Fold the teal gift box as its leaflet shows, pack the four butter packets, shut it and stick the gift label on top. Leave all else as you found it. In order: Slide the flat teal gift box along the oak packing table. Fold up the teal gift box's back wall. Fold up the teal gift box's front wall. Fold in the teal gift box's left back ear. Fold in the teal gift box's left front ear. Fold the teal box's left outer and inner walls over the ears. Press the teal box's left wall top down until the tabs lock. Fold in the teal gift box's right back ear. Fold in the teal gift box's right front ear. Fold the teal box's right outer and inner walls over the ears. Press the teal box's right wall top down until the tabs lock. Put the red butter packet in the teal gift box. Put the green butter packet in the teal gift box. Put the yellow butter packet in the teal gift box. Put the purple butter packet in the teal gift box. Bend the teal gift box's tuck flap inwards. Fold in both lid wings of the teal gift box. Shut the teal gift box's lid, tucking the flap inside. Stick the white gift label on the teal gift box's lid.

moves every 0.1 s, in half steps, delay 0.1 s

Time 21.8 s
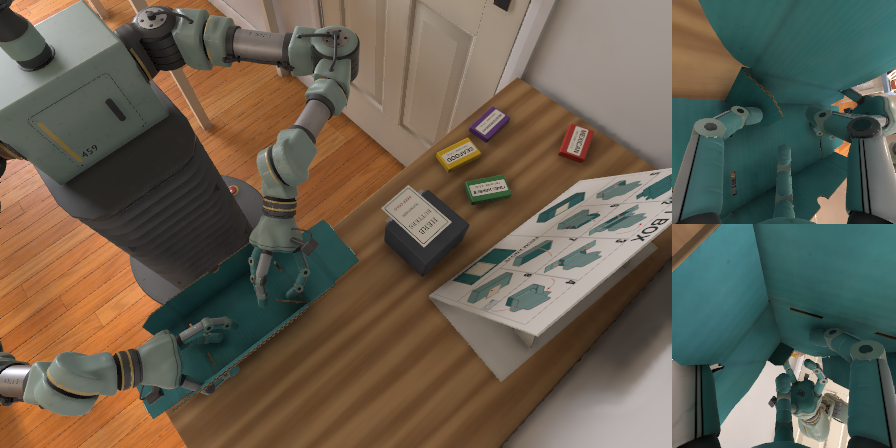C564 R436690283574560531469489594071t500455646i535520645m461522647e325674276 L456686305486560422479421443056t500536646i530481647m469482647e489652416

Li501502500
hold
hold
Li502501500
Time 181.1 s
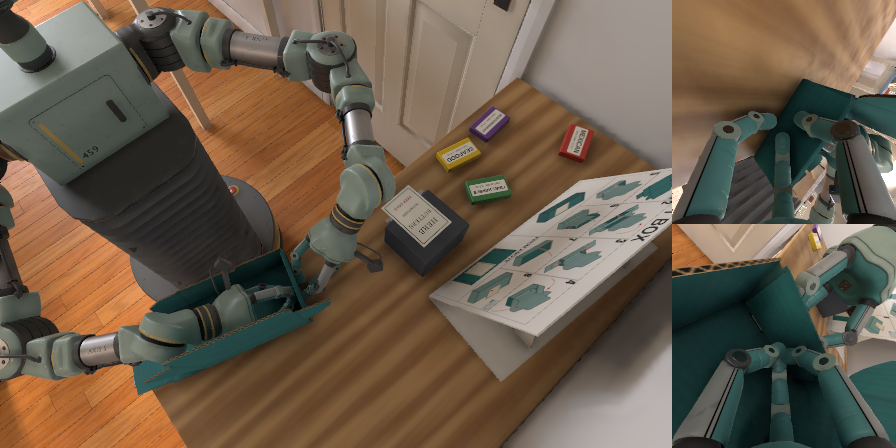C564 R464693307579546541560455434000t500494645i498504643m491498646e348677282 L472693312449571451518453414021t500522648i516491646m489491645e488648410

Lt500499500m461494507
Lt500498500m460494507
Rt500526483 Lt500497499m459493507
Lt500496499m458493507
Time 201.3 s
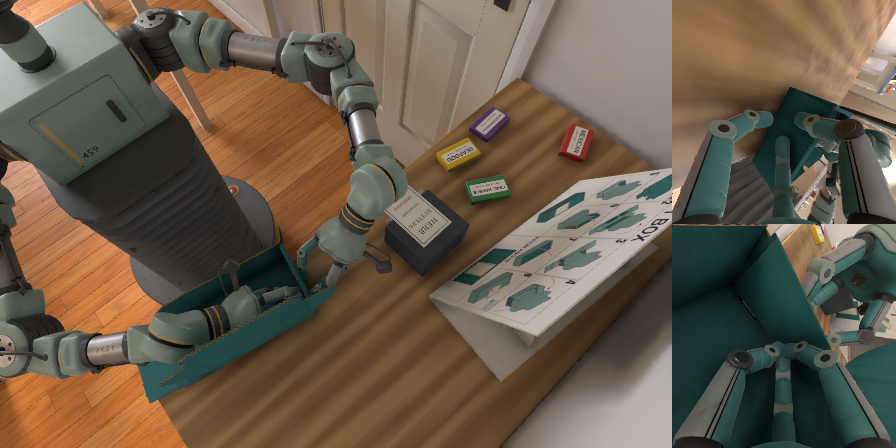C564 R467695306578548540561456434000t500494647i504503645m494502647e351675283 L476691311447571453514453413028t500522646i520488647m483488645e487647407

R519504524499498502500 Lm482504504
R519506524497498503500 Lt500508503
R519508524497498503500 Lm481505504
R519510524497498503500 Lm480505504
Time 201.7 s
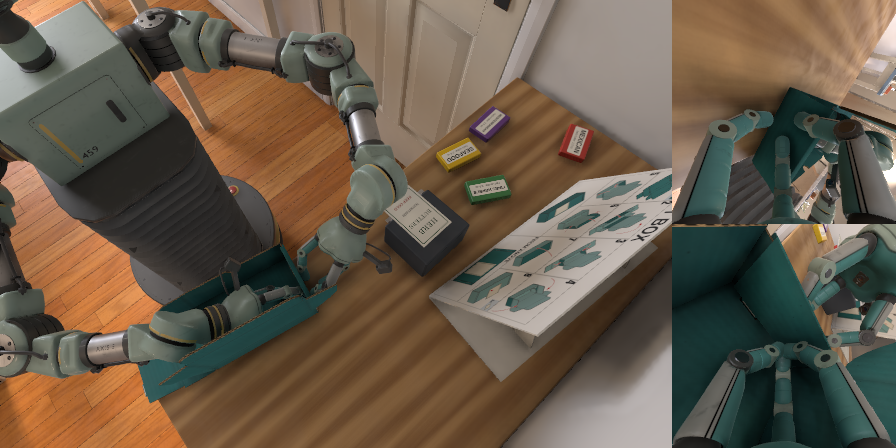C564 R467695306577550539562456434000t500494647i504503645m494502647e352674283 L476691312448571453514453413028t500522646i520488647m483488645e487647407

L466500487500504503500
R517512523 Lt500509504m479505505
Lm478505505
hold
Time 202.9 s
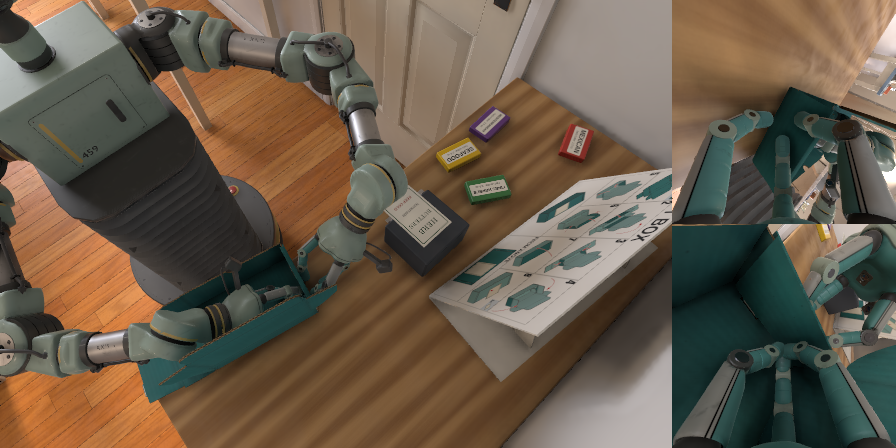C564 R467695306576552539563457435000t500494647i504503644m494502647e353673283 L476691312448571453514453413028t500522647i520488647m483488646e487647407

R519522524496498507500
R519522524496498507500 Lm471505504
R519524521498498509500 Lm470504504
Lm469504504
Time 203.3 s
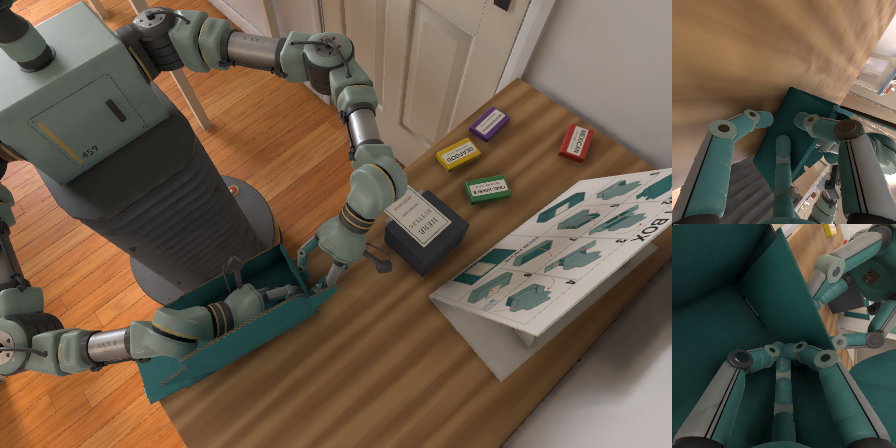C564 R468696306575555538564457436000t500494647i504502644m495502647e354672283 L476691312448571453514453413027t500522646i520488647m484489645e487647407

Ri472483474
Lm468504504
Lm467503504
hold
Lm466503504
Lm465503504
Lm464503504
R517528523 Lt500509504
R517532523 Lm463502504
R519536524 Lm462502504
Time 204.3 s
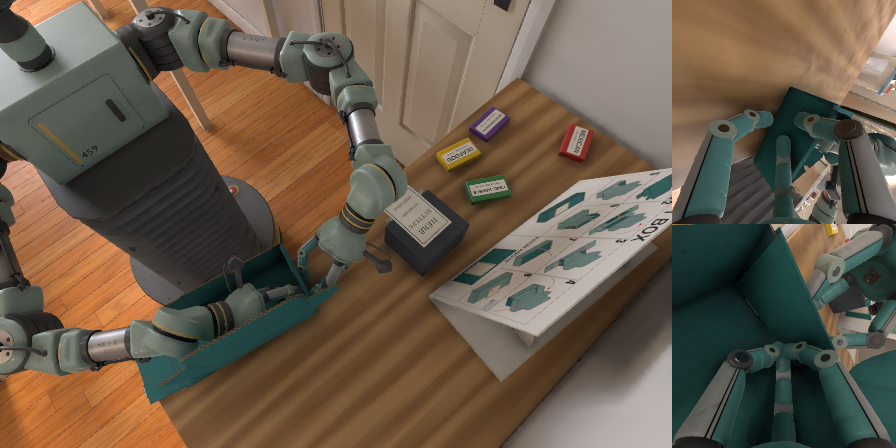C564 R468696306574555538564458436000t500494647i503502644m495502647e354671283 L476691312448571453514452413027t500522646i520488647m483489646e487647407

R517538523
R514540520 L471500488t500510503m461502504
R510540519 L474500491
R505540515 L478498492m460501503
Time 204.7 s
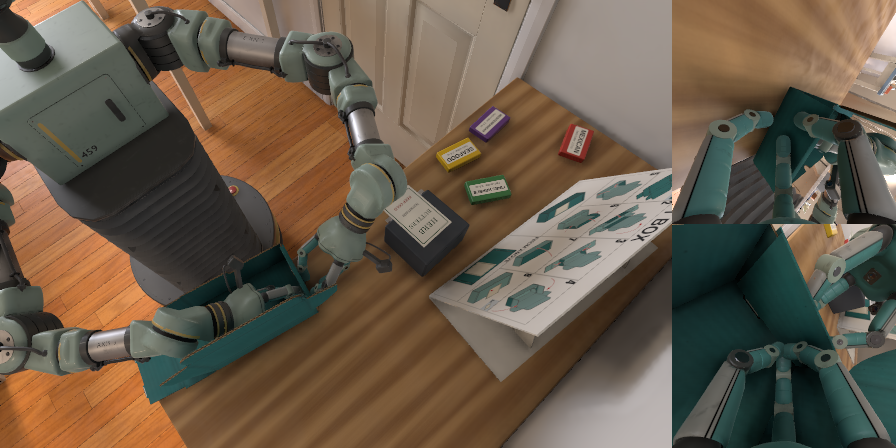C564 R467696306575555538564457436000t500494646i504503644m495503647e354671283 L476691312448571453514452413027t500522646i520488647m483490646e487647407

R502540513 L482498493m459501503
R499540510 L484496494m460500503
R495540509 L487496494t500506502
Ri471482474 L485496495t500503501m463499502
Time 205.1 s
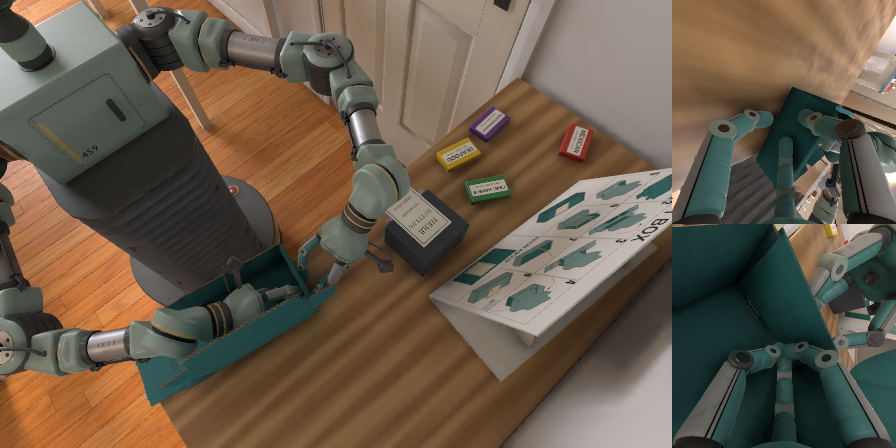C564 R467696306575555538564457437000t500496646i504504645m495504647e353672283 L477691313447571453513453413035t500529649i520488647m477490647e487647407

Lt500501500m466499502
R501538508 Lt500495498
Lt500493498m471500502
Lt500494498m472500502
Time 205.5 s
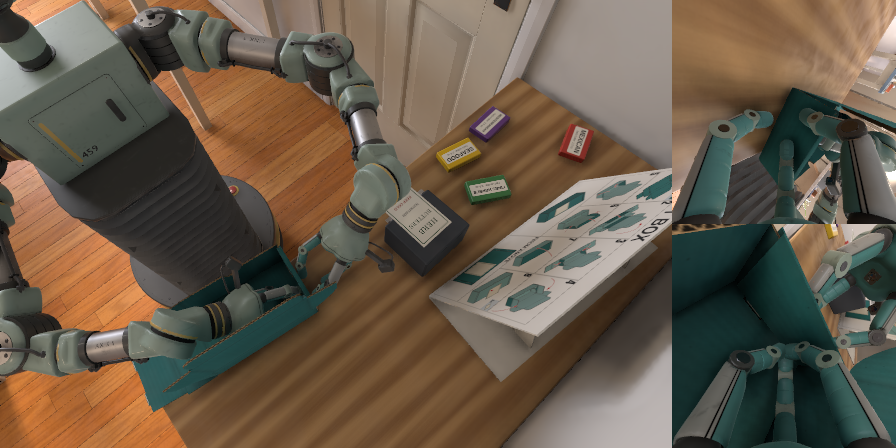C564 R467696306575554538564457437000t500496646i504504645m495505647e353672283 L477691313447571454513453413037t500528648i520488647m474489648e487647407

Lm474500502
Lm475500502
Lm476500502
L485496493t500504500i504498500m473497501
L488496495m474497501
L491496498m474496501
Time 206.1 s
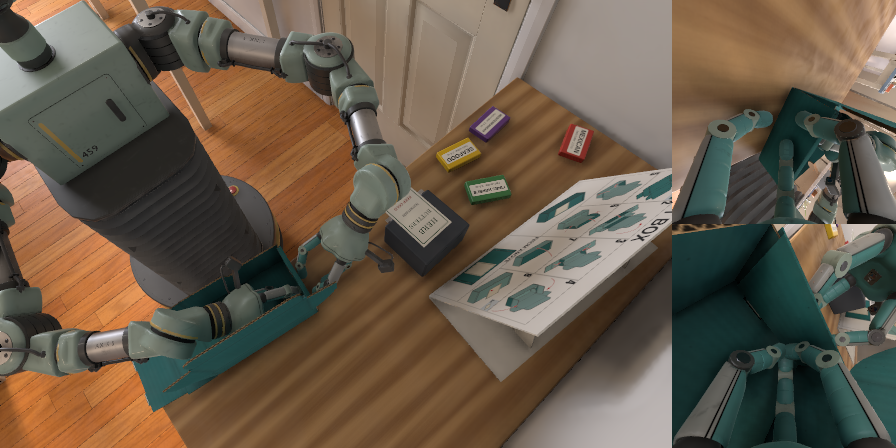C564 R467696306575554538564457437000t500496646i504504645m495505647e353672283 L477691313447571454513453413036t500525647i521488647m474489648e487647407

L494496500
L497496503m477497502
L500496503m479497502
L502488507493508499500t500495500i495502500m501500501
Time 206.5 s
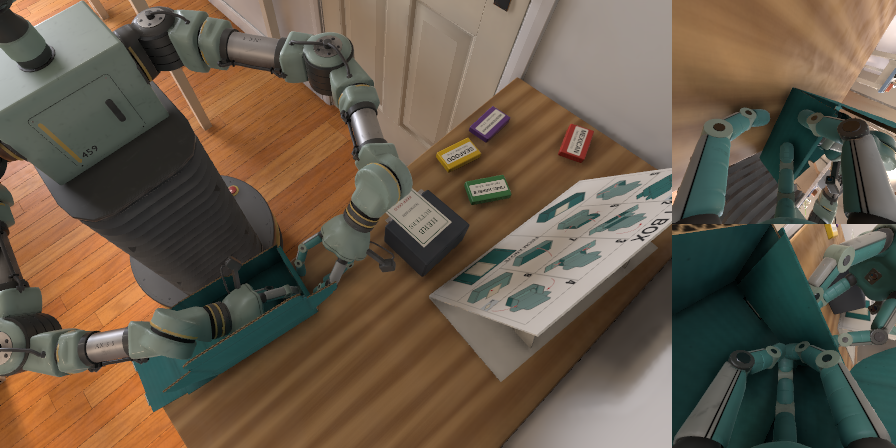C564 R467696306575554538564457437000t500496646i504505645m496505647e353672283 L478691313446571454513453413044t500527647i524486647m468487648e487647407

L505474512478520492500m508500499
L510462519465534486500t500495500i495503500m511501498
L517456523456540481500t500495500i496503500m510502498
L510454522454544479500t500495500i496503500m507503499
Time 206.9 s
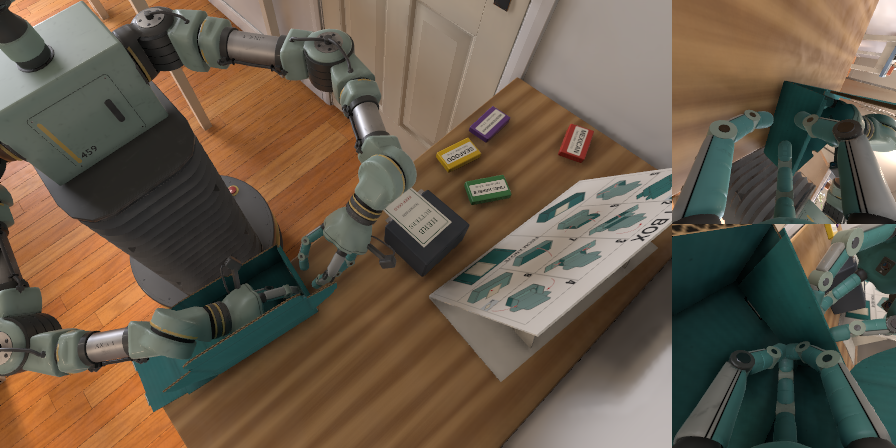C564 R466696306575554538564457437000t500497645i504505645m496506647e353672283 L479686315443567451496439421030t500521647i519489647m476487647e488647410

L493458518454544479500t500495500i495503500m505503500
L475460513454544479500t500495500i495503500m505502500
L464464508453544481500t500495500i495503500m505502500
L459466504456542481500t500495500i495503500m505503500
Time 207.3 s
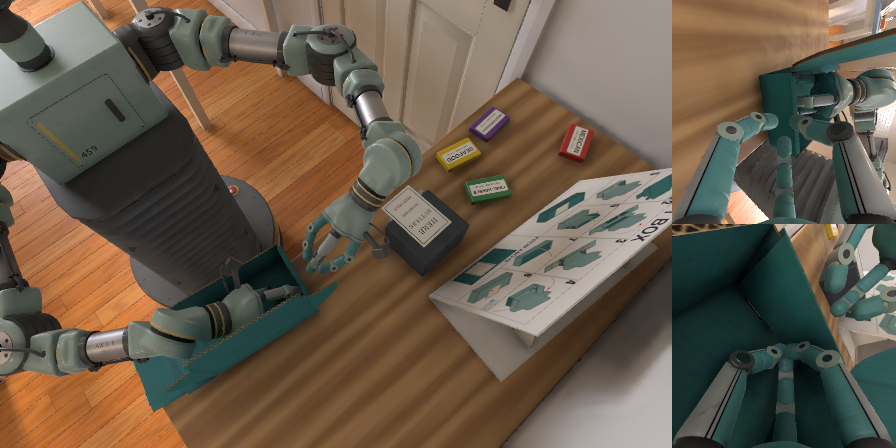C564 R466696306575554538564457437000t500497645i504505645m496506647e353672283 L477680318439561450473424440019t500515647i514492647m481489647e489647413

L457470500461538485500t500495500i495503500m505503500
L456480493471528488500t500495500i495503500m505503500
L453494484t500495500i495503500m505503500
L460502482t500495500i495503500m505503500
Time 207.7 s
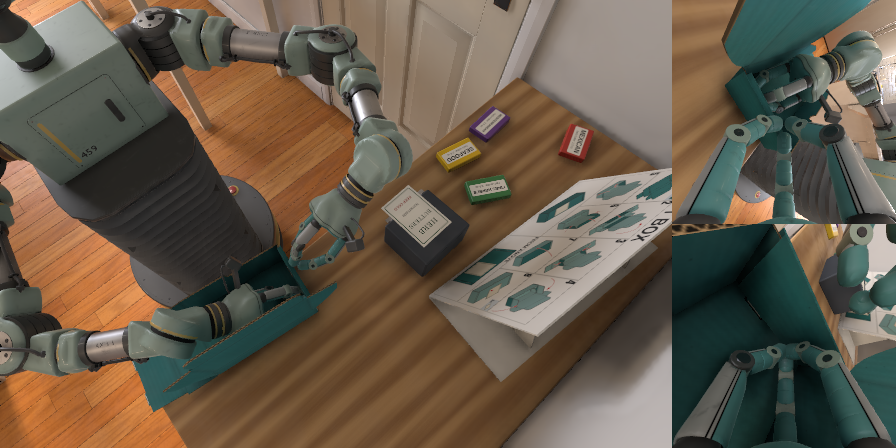C564 R466696306575554538564457437000t500497645i504505645m496506647e353672283 L470675318434556450457417464007t500509647i508495647m487493647e489649414

L475504486t500495500m505503500
Lm505503500
L498500499500500500500t500497499i497502498m505503499
Lt500496498i495504497m503502498
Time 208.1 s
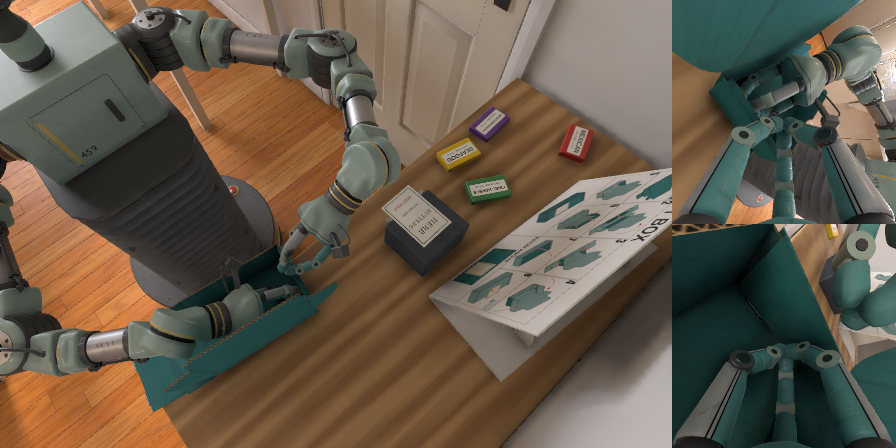C564 R466696306575554538564457437000t500497645i504505645m496506647e353672283 L465676315434556450455417466000t500507648i506495648m492496648e489650413

Lt500495497i493505496m505503497
Lt500494497i493505496m505503497
Li493505496
Lm505503497
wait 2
Lt500495497
L503502500i493504496
L506502500i494504496
hold
L504502501
Lt500496497
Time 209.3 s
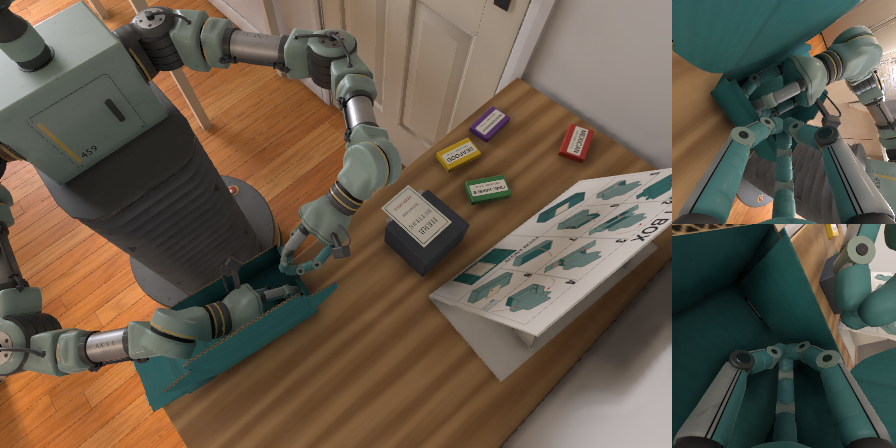C564 R466696306575554538564457437000t500497645i504505645m496506647e353672283 L466676315434556450455417466000t500506647i506495648m493496647e489650413

hold
Lt500496498
Li494503497
L500508500
L501520498
L501528498
L503528500
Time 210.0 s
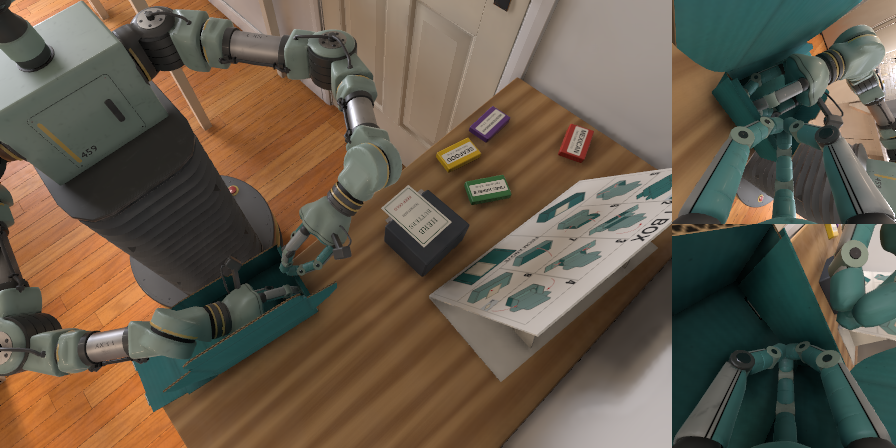C564 R466696306575554538564457437000t500497645i504505645m496506647e353672283 L466677315434556450455417466000t500507647i506496648m493496647e489651413

L503522500
L504520501i495502497
L503524500t500496497
L503528500
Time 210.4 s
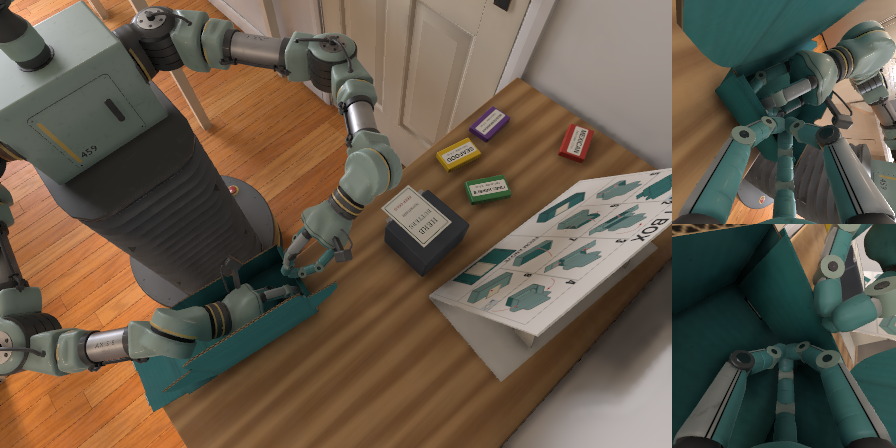C564 R466696306575555538564457437000t500497645i504505645m496506647e353672283 L466680315434556450456417467000t500508648i506498647m492498646e488653413

L503528500i495498498
Lt500494497
Li496496499
Li496495499m504497499
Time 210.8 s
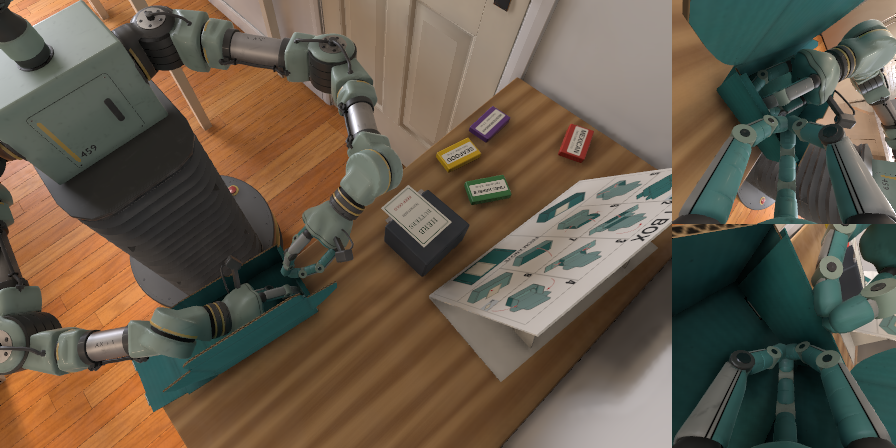C564 R466696306575555538564456437000t500497645i504505645m496506647e353672283 L466681315434555449456417467000t500511648i506501646m493501645e488653413

Lt500494497m504496499
hold
Li496494499
Lt500494497
hold
L503528500t500495497i497493500
L503532500
L503536500i497493500
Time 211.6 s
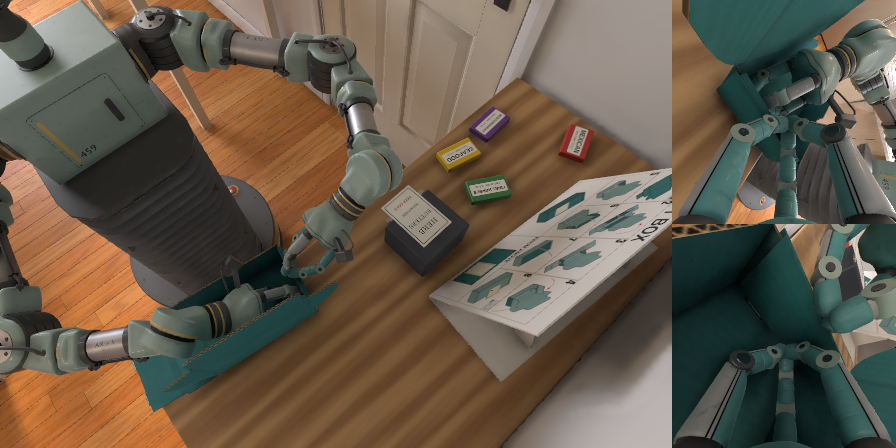C564 R466696306575555538564456437000t500497645i504505645m496506647e353672283 L466681315434555449456416467001t500512647i506502644m493502644e488653413

L503538500e499508502
L503542500i497491501
L503542500t500494497i497490501m503493501
Lm503492501
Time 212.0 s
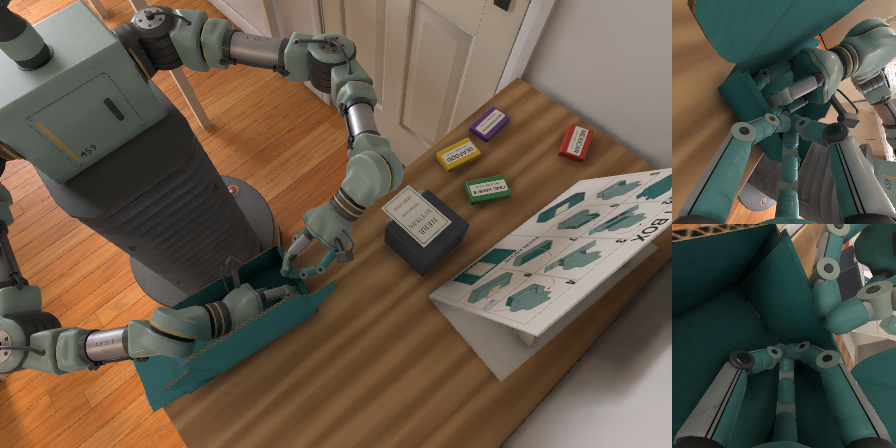C564 R466696306575555538564456437000t500497645i505505645m496506647e353672283 L467682316433554449456416468005t500514648i506505643m493506643e488654413

hold
Lm503490502
hold
Lm503489502
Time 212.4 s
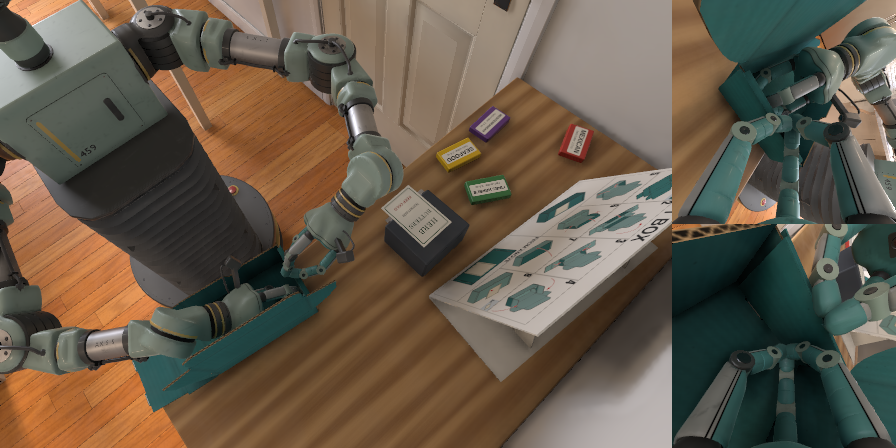C564 R466696306575555538564456437000t500497645i505505645m496507647e353672283 L467683316433554449456416468007t500515648i506506642m493507642e488654413

hold
L501536498t500492497
hold
hold
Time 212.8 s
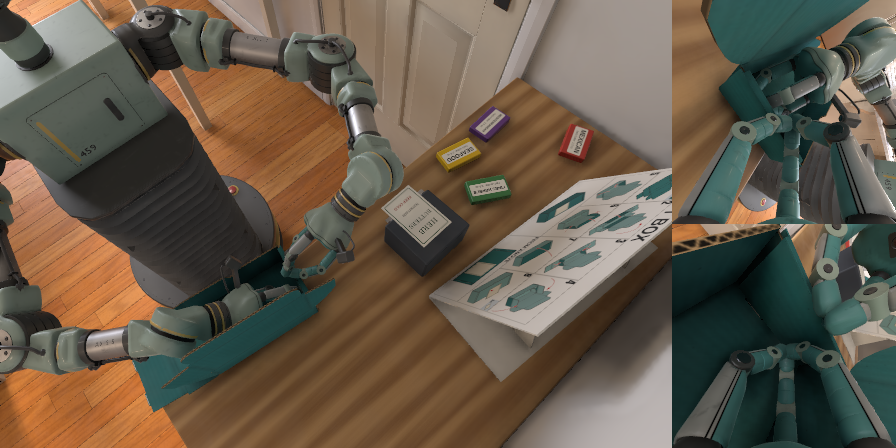C564 R466696307575555538564456437000t500497645i505505645m496507647e353672283 L467683316433554449456416468007t500515648i506506642m492507642e488654413

hold
Lm502488502
Li498487502
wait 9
Lm502488503
hold
Lm501487503
hold
hold
hold
hold
hold
Lm501487503
hold
hold
hold
hold
hold
hold
hold
L503532500
L503514500
R500534506 L501492498
R496522502500500506500 L501470498t500493498m501487503
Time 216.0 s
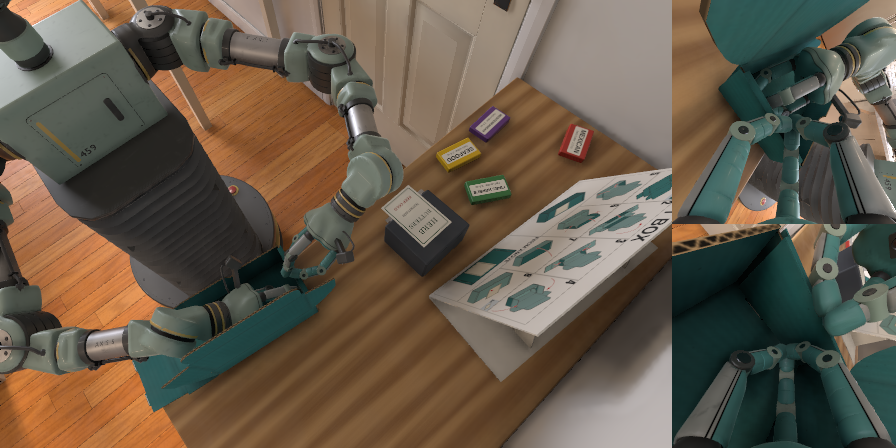C564 R466696307574555538564457437000t500497645i505505645m496507647e353672283 L467683315433555449456416467005t500514647i506505642m492506641e488654413

R489508498500500503500 L501454498t500494498
R481494494499500502500i470480473 L504448501i498494501
R472478489502502501500t500523483i470480473 L500450503497502497500t500508501i508492502m495494502
R446460483512510508500t500516489i477485482m524483479 L487462500489514485500t500508501
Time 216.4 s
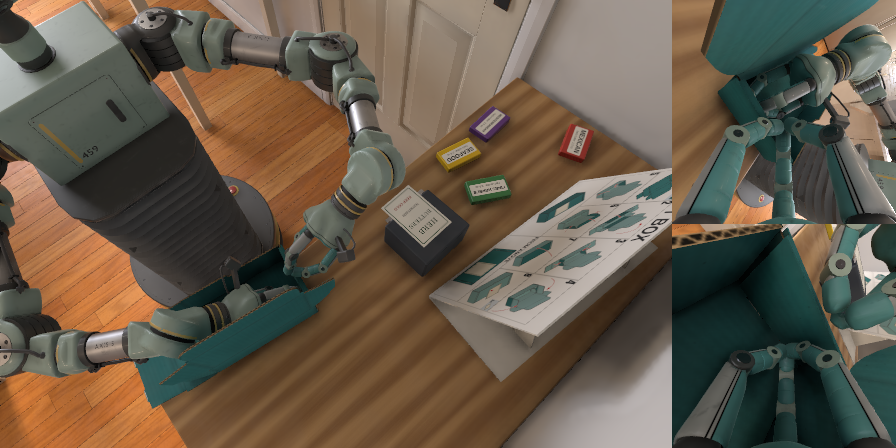C564 R466696306574555538564457437000t500497645i505505645m496506647e352672282 L468678315434556450456417466002t500508646i506494645m492494645e488650413

R423444473527522515500t500504496i491493494m509492492 L475474495479528472500t500506501i506497501m496498501
R405438469537530521500t500487501i510504501m490504499 L468482491473540461500t500500501m499500500
R400438469544532525500t500480500i518509501m482509499 L465488488470544455500t500498500i500502500m501502500
R404436470547534528500t500483500m484509500 L465492488468546454500i499503501
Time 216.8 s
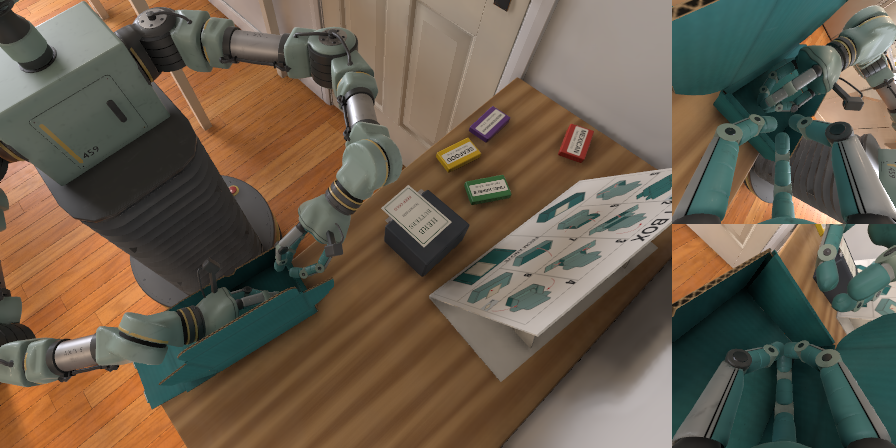C564 R456689302574556537560469427000t500492646i506504645m493504646e342668278 L465673314435559453442421480015t500515647i512489646m488490646e488646411

R409436474549534529500t500489500 L466492487468546454500t500498499i498503500m502502500
R412434477548536530500 L462498480468546454500i498502500
R412436477548536530500t500496500i503502500m496502500 L457504471470546455500
R417444476549536529500t500489500i509506500m491505500 L450512460468546457500t500499500i499501500m501501500
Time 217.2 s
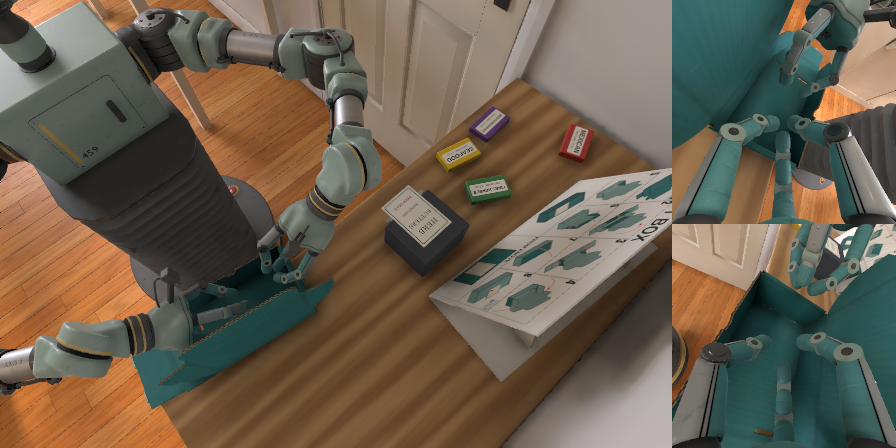C564 R438678297573557538544504410036t500474646i523513646m478513646e326661273 L459672311441569458421441515010t500513646i511492646m489492646e486642405

R420458476549536529500i508505500 L448518453468546457500i499501500
R426472476550536527500 L447524449468546454500
R430480477549536526500 L448526447470544455500t500499500m500501500
R432488478550534527500 L451534453471540460500i499502500
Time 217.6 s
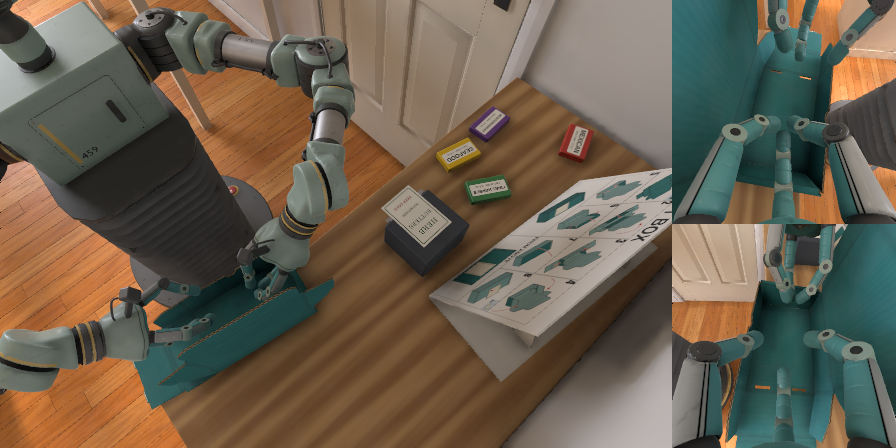C564 R427671293572558539524532408054t500464646i530517646m470517647e317658272 L452675304447575460417464542008t500512646i510493646m490493646e484641398

R432490478550534527500 L460546460476534466500
R436494474550534527500 L477572478483524477500i500501500
R442498469550536527500 L494588492
R452508461550536527500 L505586504
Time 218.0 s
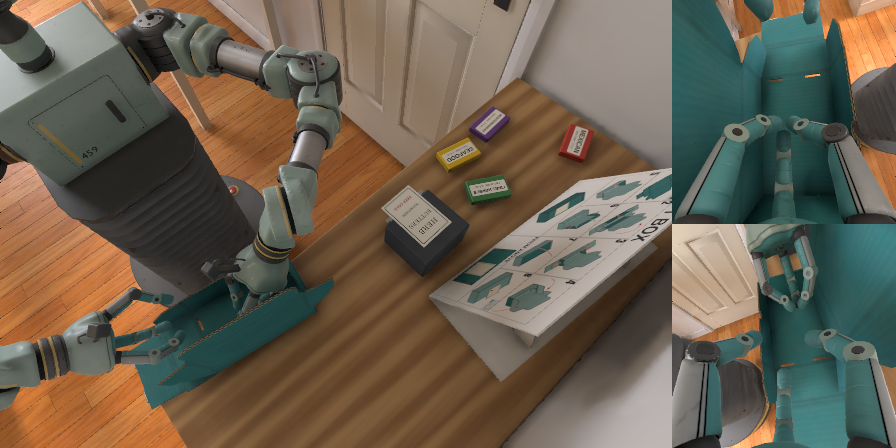C564 R415670289571557541499559419056t500464646i531518646m469518647e307658273 L445683297455579459423488563007t500511646i509495646m490494646e480643391

R464514453550534525500 L509572508
R472522447549532523500 L512558508
R484524442543530521500 L510550506
R512530434529522515500 L506538505m497499503
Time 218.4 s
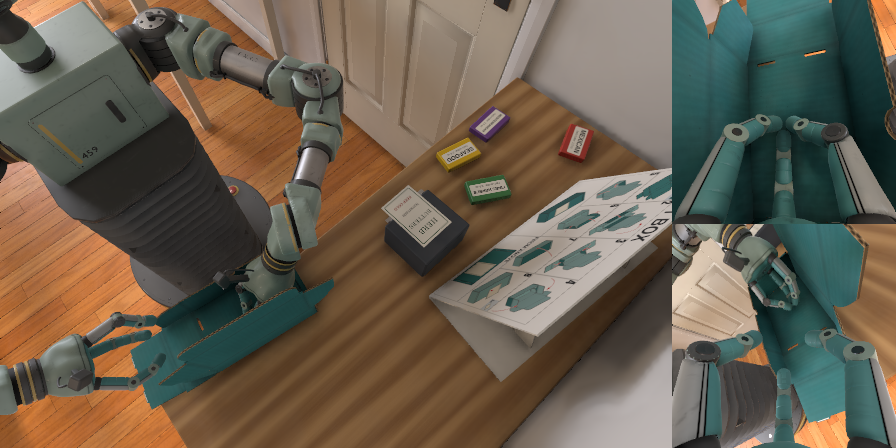C564 R408672281571555544475578442056t500464646i531518646m469518647e301659274 L447696297455579459424491564004t500511646i510494646m493495644e481650392

R540534429 Lm493497504
R544528446 Li498501499
R532516469 Lt500496499i494503497m498500501
R513504490499500502500 Lt500494498i492504496m500502500
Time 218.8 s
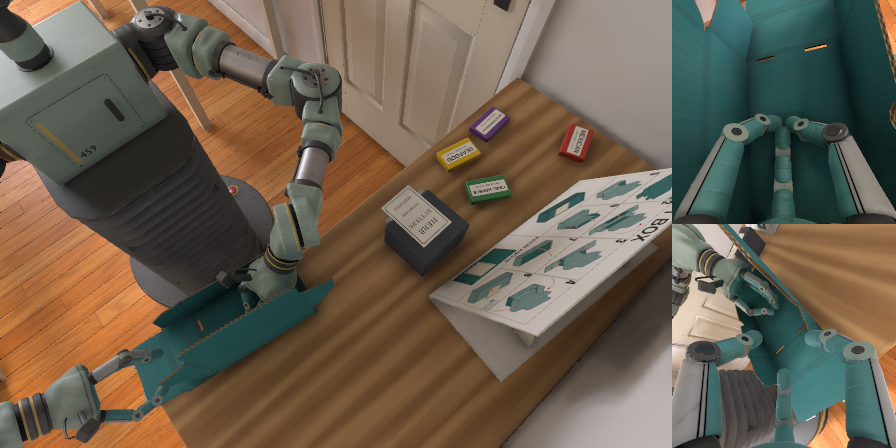C564 R412677271572554544465583456056t500464646i531518646m469518647e308661273 L447696297455579458424491564003t500511646i510494647m497497643e481652392

Li492504496
Lm500501500
Lt500495498i494503497m499501500
Lt500496498i494502497m498500500
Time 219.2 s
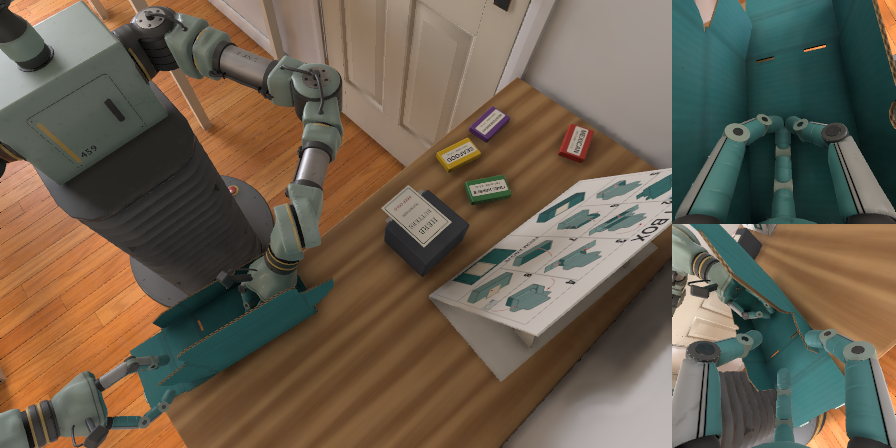C564 R413677269571554544465582455056t500464646i531518646m469518647e309660273 L447696298455579458424491565000t500511646i509496646m498497643e481652392

Lt500496499i495502498m498500501
R504500498 Lm498500501
R506500500 Lt500494498i492503496m500501500
Lt500495498
Li493502496m499501500
Lt500496498i494502497
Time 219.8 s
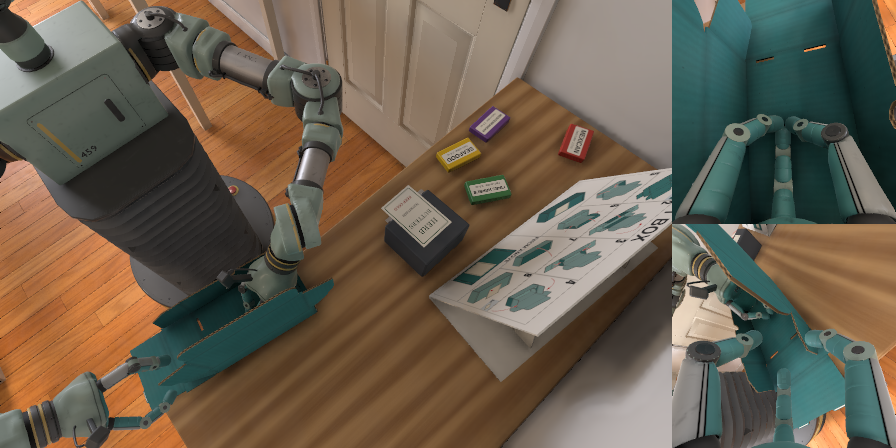C564 R414678269571554544465582455056t500464646i531518646m469518647e310660273 L447696297455579458424491565000t500511646i509496646m498498643e481652392

Lm498500501
Lm499501501
R505504497 Lt500493498i492503496m501502500
R518520489500502500500 Lt500493497i491504495m501502499
R530534489
R540546506 Lt500494498i492503496m500501499
R537542527503508503500 Lt500495498
